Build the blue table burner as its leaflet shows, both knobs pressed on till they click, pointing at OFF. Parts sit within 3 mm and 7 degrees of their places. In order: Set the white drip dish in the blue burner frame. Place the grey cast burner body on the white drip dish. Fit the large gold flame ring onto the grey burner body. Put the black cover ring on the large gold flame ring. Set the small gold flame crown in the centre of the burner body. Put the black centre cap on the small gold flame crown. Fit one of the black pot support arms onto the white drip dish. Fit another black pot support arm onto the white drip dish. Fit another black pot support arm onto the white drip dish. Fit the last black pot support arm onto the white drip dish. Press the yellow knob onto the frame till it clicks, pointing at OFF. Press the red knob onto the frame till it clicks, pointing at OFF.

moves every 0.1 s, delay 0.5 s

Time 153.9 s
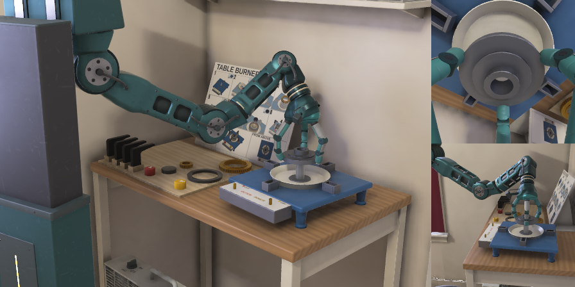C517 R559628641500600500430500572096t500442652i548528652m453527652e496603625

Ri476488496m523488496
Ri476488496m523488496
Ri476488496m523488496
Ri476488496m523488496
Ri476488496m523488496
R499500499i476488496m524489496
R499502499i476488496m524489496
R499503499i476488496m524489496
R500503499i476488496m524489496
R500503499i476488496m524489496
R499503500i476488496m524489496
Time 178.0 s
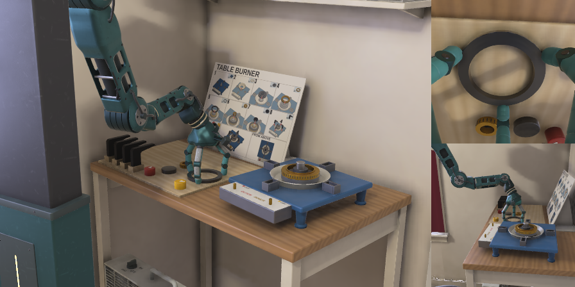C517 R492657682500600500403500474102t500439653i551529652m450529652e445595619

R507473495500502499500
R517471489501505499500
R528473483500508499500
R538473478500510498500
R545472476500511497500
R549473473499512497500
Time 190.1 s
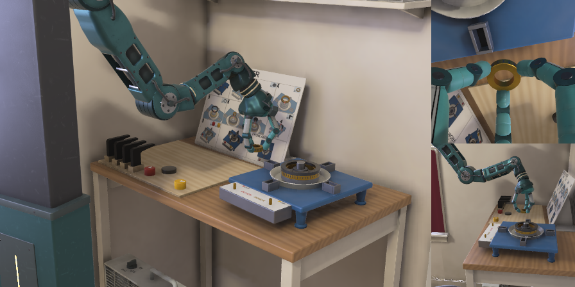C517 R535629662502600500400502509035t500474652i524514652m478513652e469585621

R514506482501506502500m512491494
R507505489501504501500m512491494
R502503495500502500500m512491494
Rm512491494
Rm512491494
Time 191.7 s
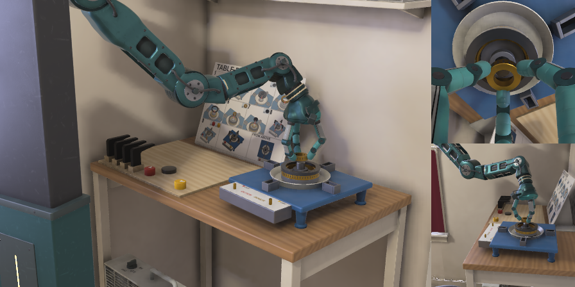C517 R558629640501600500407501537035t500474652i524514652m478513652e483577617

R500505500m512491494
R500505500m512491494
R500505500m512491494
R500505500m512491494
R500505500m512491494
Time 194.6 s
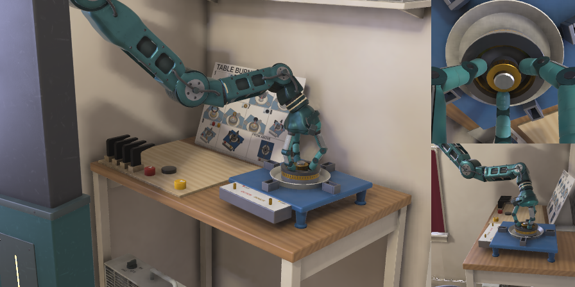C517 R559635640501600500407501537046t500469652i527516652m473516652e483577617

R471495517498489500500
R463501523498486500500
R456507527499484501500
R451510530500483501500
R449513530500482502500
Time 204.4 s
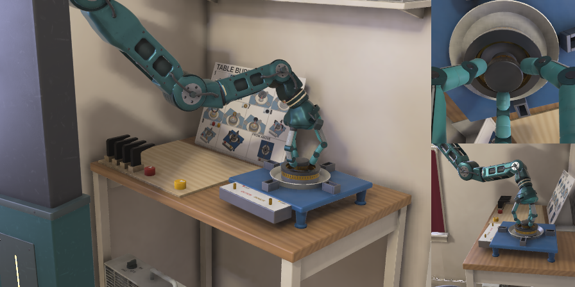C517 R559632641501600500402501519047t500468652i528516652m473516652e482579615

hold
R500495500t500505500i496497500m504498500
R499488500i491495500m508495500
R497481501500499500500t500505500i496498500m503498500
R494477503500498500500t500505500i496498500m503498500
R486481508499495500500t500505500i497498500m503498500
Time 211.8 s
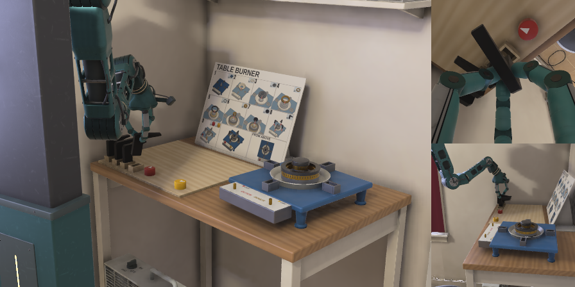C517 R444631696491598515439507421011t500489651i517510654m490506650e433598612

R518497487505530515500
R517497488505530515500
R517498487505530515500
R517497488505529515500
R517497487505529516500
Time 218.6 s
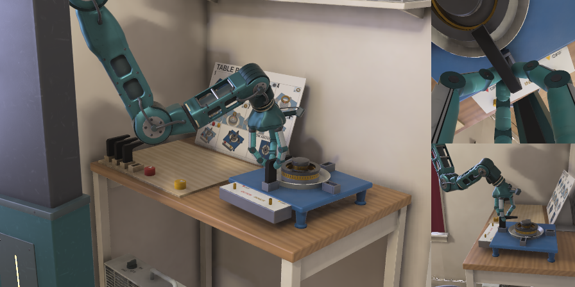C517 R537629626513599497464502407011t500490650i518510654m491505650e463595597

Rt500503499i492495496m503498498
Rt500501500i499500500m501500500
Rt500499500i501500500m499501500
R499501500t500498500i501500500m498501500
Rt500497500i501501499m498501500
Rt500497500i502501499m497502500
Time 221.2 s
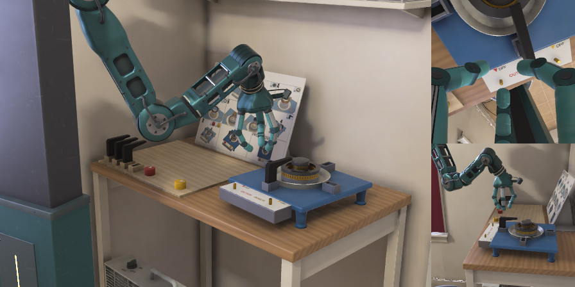C517 R526619635512599494486496401039t500472652i524514653m476514652e463594601

R452508540498473504500
R452508540499472504500
R452507539499473503500
R451507539500473503500
R452507539500473504500
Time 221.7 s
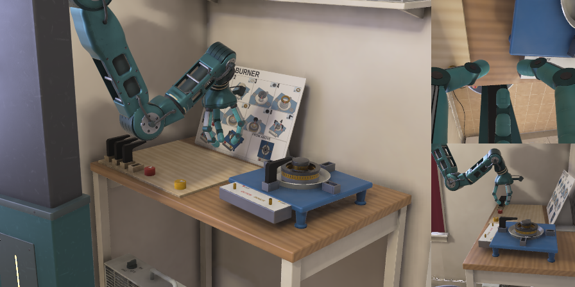C517 R501623656511599493533490406039t500472652i524514653m476514652e455596608

R452507539500472504500
R452507539500472504500
R451506538501472504500
R451506538501472504500
R451506537501471504500
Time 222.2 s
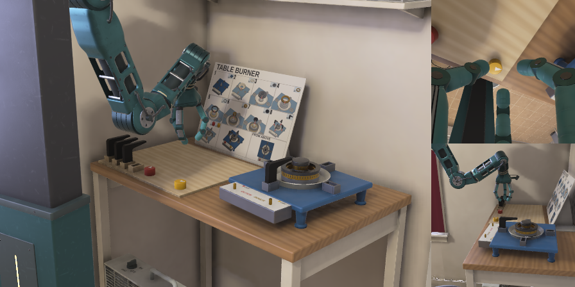C517 R476627677509600496575491434039t500472652i524514653m476514652e450594618

R453507534501472504500
R458507529501474503500
R465507523500478503500
R472507517500482502500
R480507511500486501500
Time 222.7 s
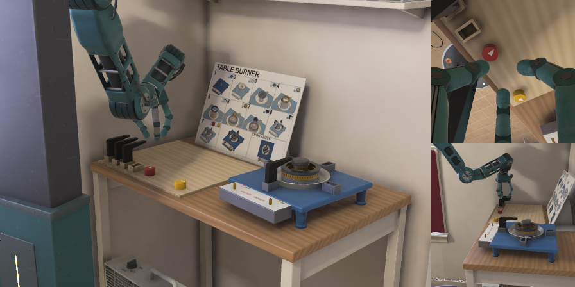C517 R450630697504600499598496480039t500472652i524514653m476514652e445588633

R487505506500491501500
R493503503500495501500
hold
hold
hold
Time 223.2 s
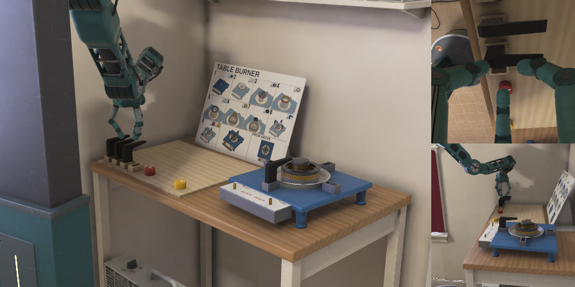C517 R433634708501600499598500518039t500472652i524514653m476514652e439579646

R501504499501501500500
R502510499
R502516499
R501519500
R501516500
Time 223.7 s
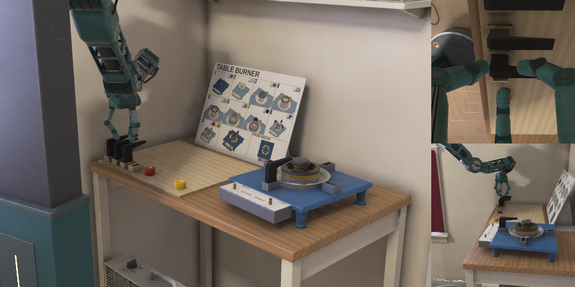C517 R431635709500600499597500522039t500472652i524514653m476514652e439578648

R500510500
R500504500
hold
hold
R500500500t500502500i497498500m502499500
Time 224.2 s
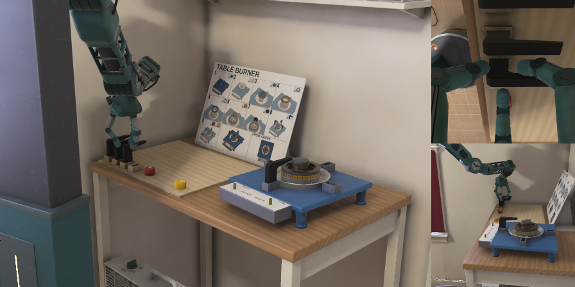C517 R431643709500600500598500522039t500472652i524514653m476514652e439578648

Rt500505500i495497500m504498500
hold
Rt500505500i495497500m504498500
R500500500t500505500i495497500m504498500
Rt500505500i495497500m504498500
Rt500505500i495497500m504497500
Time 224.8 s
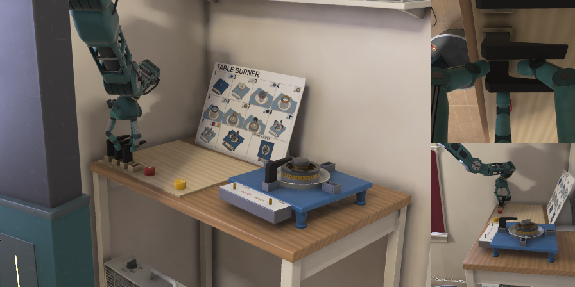C517 R431644709500600500598500522037t500473652i523513653m477514652e439578648

Rt500505500i495497500m505497500
Rt500505500i495497499m500500499
Rt500499500i494497499m500500499
Rt500499500i494496499
Rt500498500
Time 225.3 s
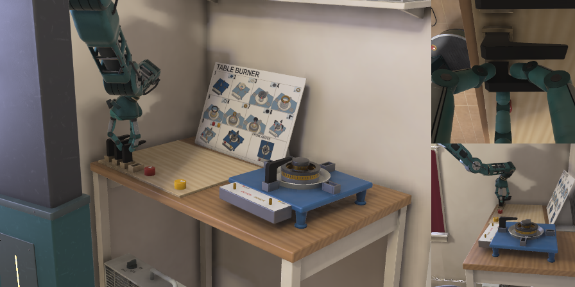C517 R431644709500600500598500522021t500482652i515509653m482510653e439578648

Rt500503499i497498498m504498498
Rt500507497i493496495m509495496
Rt500511495i488493492m514492493
hold
hold
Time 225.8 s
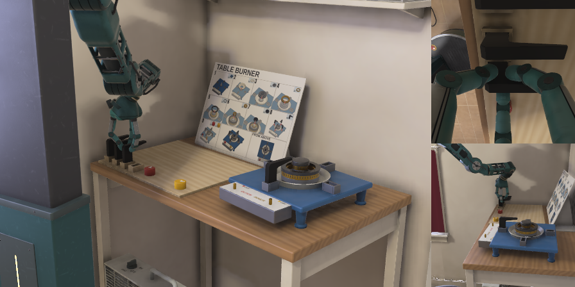C517 R431644709500600500598500522017t500483653i510506653m481511653e439578648

Rt500504498
R500498500
R500494500
R500488500
R501480500501499499500
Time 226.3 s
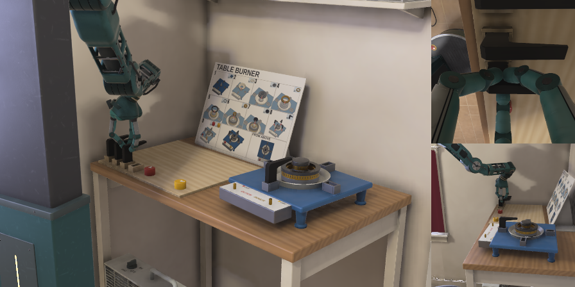C517 R431644709500600500598500522009t500491650i507504651m481511652e439578648

R502474500503499499500
R507478502507496497500
R514487504511493494500
R521497506516489490500
R526502507519485487500
R530503506519480485500
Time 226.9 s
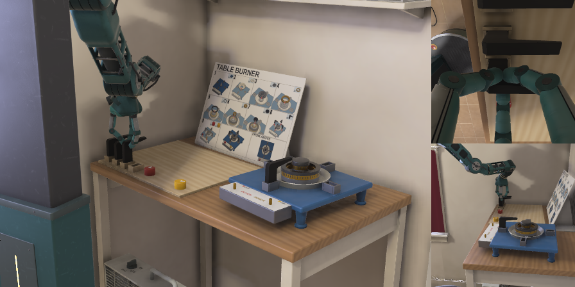C517 R432640709500600501598500522009t500491650i507504651m481511653e439579647

R531501504517477484500
R531500501513474484500
R530499499511473483500
R530497497509472483500
R530496495507472482500
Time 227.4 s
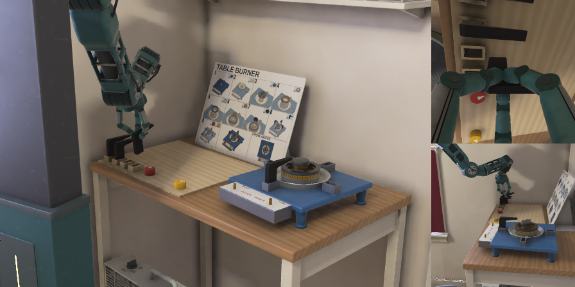C517 R440634712511596524592481535009t500491650i507504651m481511653e439585639

R529494494504471482500
R528493492502471483500
R528491491500471483500
R528490489498471483500
R528488488496470484500
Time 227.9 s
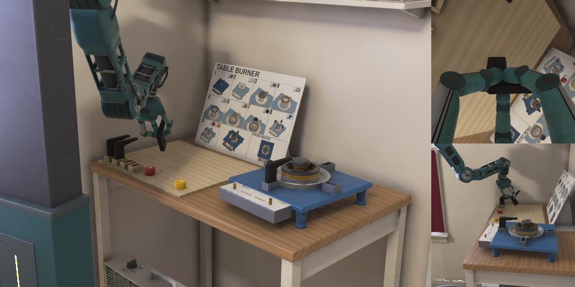C517 R458634713518581556553444564009t500491649i507504651m481511653e441591629

R528487486494470484500
R528485485492471485500
R527483483490471486500
R527481481488471487500
R527480480487471487500
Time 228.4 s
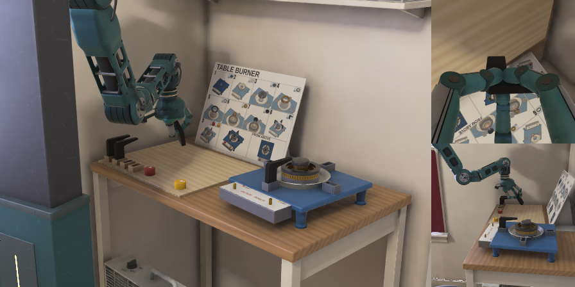C517 R471630709510576564502435576009t500491649i507504651m481511653e444592626

R526479479486472488500
R527477478484472489500
R527476477483472490500
R527476477483472491500
R525477478483474492500
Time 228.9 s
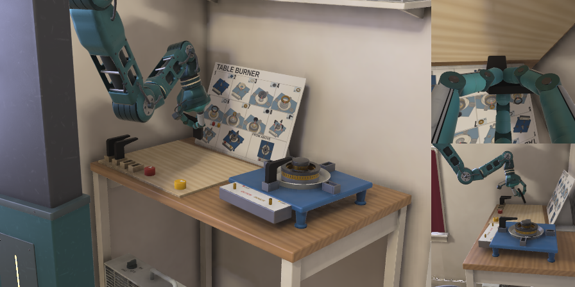C517 R487622700497586551442457569009t500491649i507504651m481511653e451589628

R523479479484476493500
R519482483487480494500
R515486486490484495500
R510490491493489496500
R506493494495494498500
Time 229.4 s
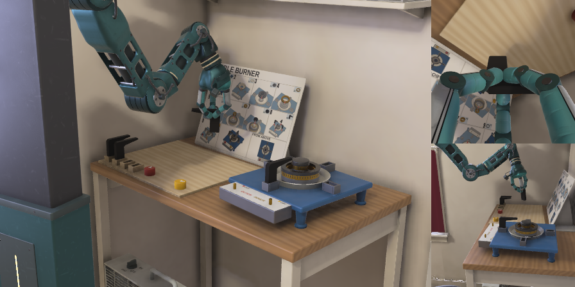C517 R500612689494597526411484542009t500491649i507504651m481511653e457585632

hold
hold
hold
hold
hold
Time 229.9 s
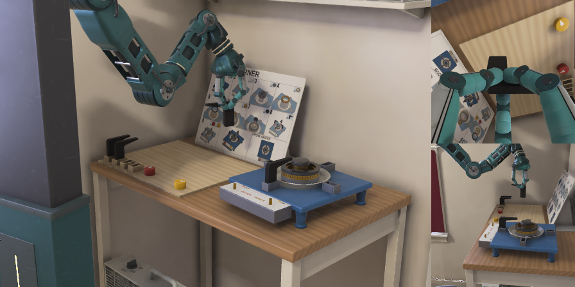C517 R510603679500600502401500511009t500491649i507504651m481511653e461581635

R499499500
hold
hold
R499499500500499500500
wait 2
R500503499
R500510499e500510499
R500517499e500518500
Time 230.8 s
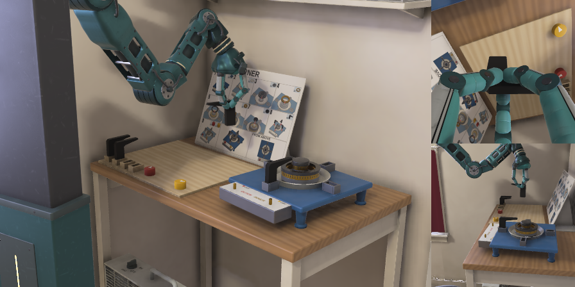C517 R510603679500600500401500510009t500491649i507504651m481511653e461581635

R500523500e500523500
R501525501e499523499
R500524500e499522499
R500520500e500521500
R500518500e500521501
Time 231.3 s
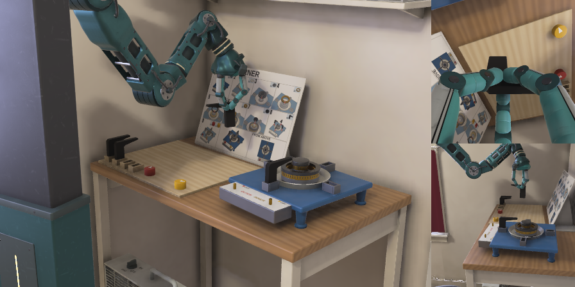C517 R510605679500600500400500509009t500491649i507504651m481511653e461583634

R500520500e500522501
R500521499e500522500
R500520500e500521500
R500519500e500521500
R499518500e500521501
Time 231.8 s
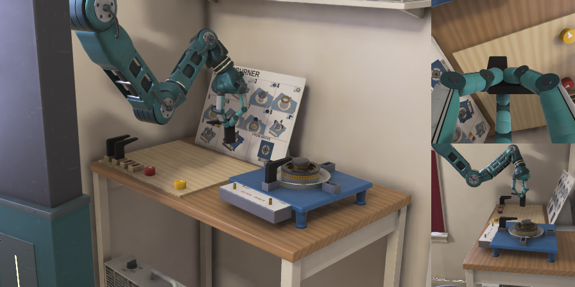C517 R510618679500600500400500509009t500491649i507504651m481511653e461595634

R499514499e501520502
R500507500e501512502
hold
hold
hold
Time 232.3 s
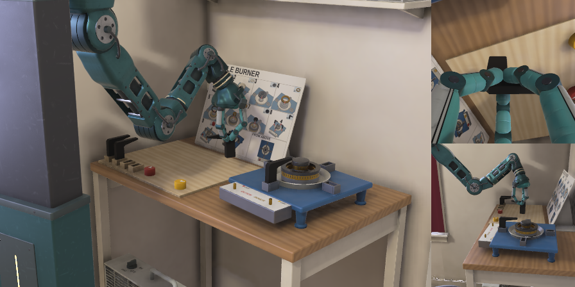C517 R510630679500600500400500509009t500491649i507504651m481511653e461608634

hold
R503498498501502500500
R507495496501504499500
R514491493502507499500
R521488490503510499500
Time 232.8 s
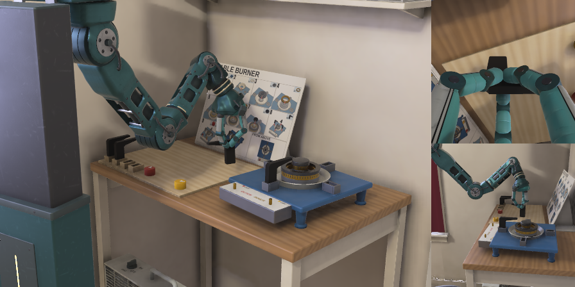C517 R510633679500600500400500509009t500491649i507504651m481511653e461611635

R529483486505513498500
R536479483506516498500
R543477479506520497500
R547476475506522497500
R548479471506523497500
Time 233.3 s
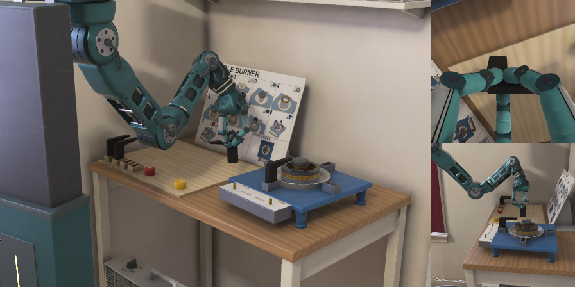C517 R513631678501600502401501515009t500491649i507504651m481511653e463610635

R548483469505524498500
R548487466503524498500
R548488465503524497500
R546491463502524498500
R543493460501524499500
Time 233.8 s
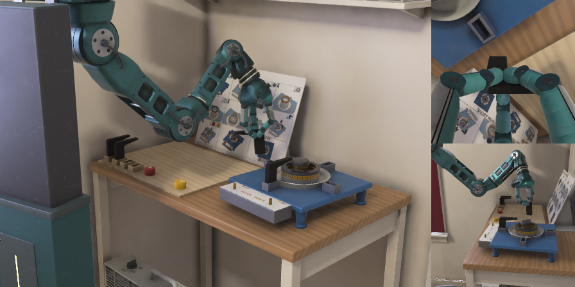C517 R533621668507599511410501544009t500491649i507504651m481511653e475604633

R538497455498524502500
R531502452497523505500
R521509454496521508500
R513513458496519509500
R506514467497515508500
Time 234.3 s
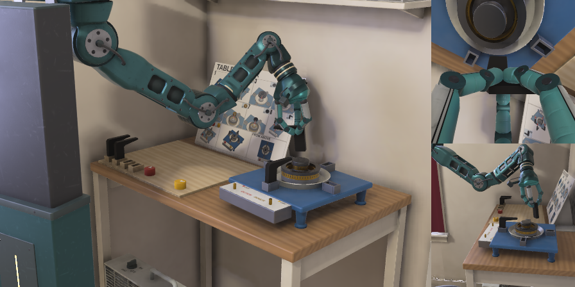C517 R561615649515598512441500581009t500491649i507504651m481511653e494590626

R502512475499511506500
R500509483499507504500
R499505490499505503500
R499502495
hold
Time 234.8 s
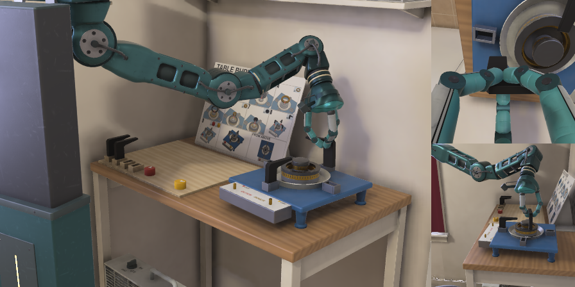C517 R573618627507600502473500596009t500491649i507504651m481511653e504577619

hold
hold
hold
hold
R500498501
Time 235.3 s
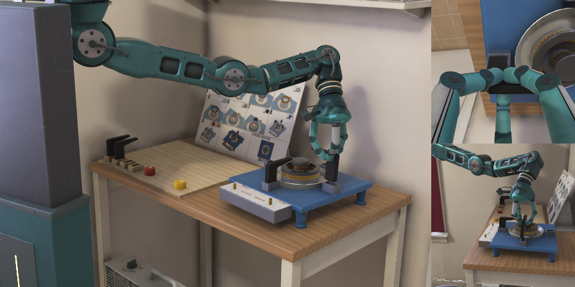C517 R573623618500600500486500599009t500491649i507504651m481511653e508571615

hold
hold
R500499500
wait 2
R499500500501500499500
R499502500502499498500
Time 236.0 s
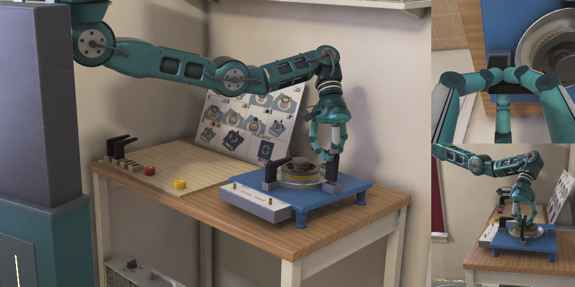C517 R573623619500600500486500599009t500491649i507504651m481511653e508571615

R499504500503499497500
R499504500503499497500
R499504499503499498500
R499504499502499498500
R500504500
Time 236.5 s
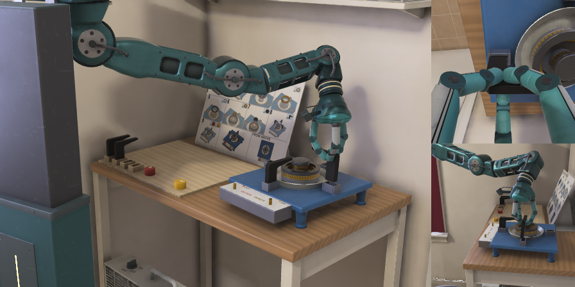C517 R573623619501600501486500599009t500491649i507504651m481511653e507573615

R500504500
R500504500
R500504500
R500504500
R500504500
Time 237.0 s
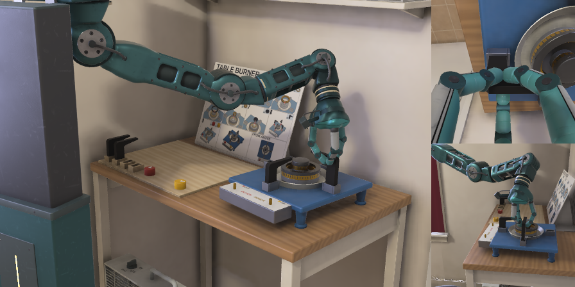C517 R573626619505600505484496599009t500491649i507504651m481511653e505580613

R499504500
R499504500
R500503500
R500503500
hold
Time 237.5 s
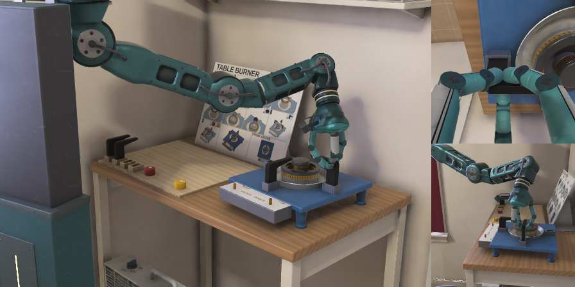C517 R573628619505600505484496599009t500491649i507504651m481511653e505580613

hold
hold
R500500500i492495495
Rt500498500i497499497m509495495
Rt500488502i509505500m501499498
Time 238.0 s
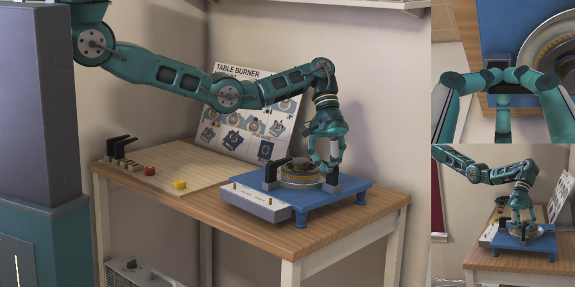C517 R573631619505600505484496599009t500491649i507504651m481511653e505580613

Rt500482503i516509502m495503500
Rt500483503i517510502m494503500
R499500500i513507502m494503501
Rt500497500i505503500m497501500
hold
R500499500t500501500
R500495500
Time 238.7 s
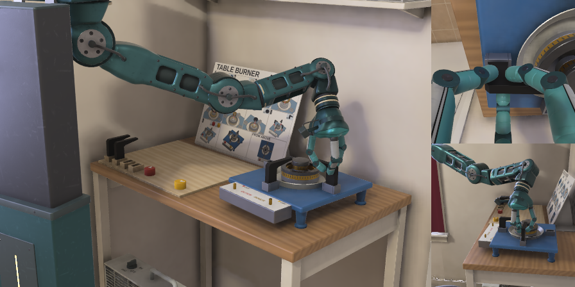C517 R573631619505600505484496599022t500480651i514508651m481511652e505580613

R500489500
R499480500
R498475502500498500500
R493476508500493500500
R487482515499488501500
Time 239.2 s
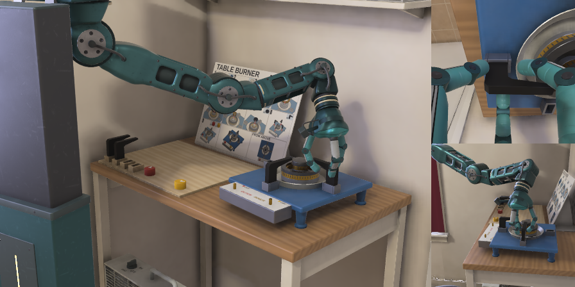C517 R573631619505600505484496599040t500472652i525514652m476514652e505580613

R479491523497482501500
R472497530496476501500
R463502536497472501500
R457503539497469500500
R452505540498469499500
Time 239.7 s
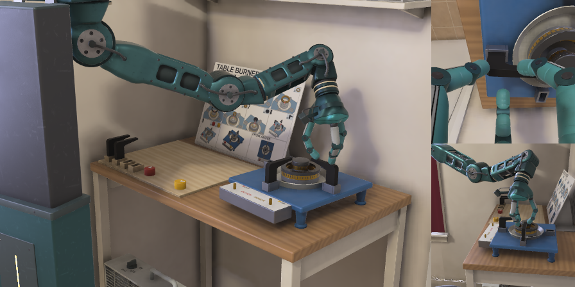C517 R572621620505600505480496598040t500472653i525514652m475514652e505580614

R450505540499470499500
R449506538500471499500
R449506537499472500500
R448507536499473500500
R447507535499473500500
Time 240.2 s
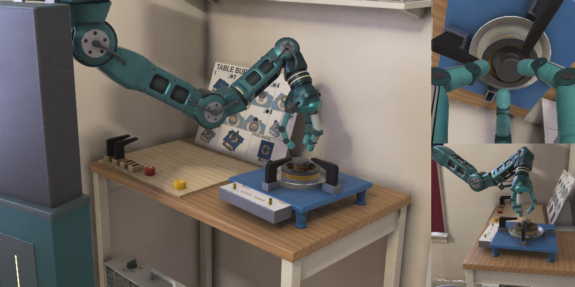C517 R556619636503600502440500580040t500472653i525514652m475514652e493594622

R447507534499474501500
R447506534499475501500
R446505533500475501500
R446505533500475501500
R446505533500475500500
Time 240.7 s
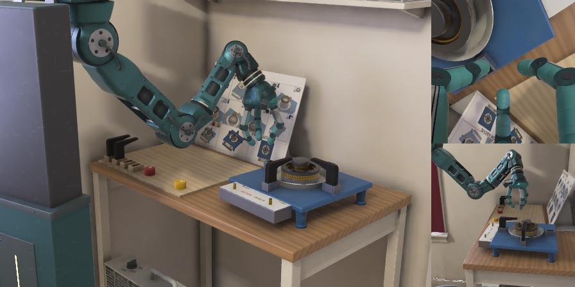C517 R527623658505600501406504534040t500472653i525514652m475514652e470610629

R446505533500476500500
R446505532500476500500
R445505532500475500500
R445505532500475499500
R445505531500475499500
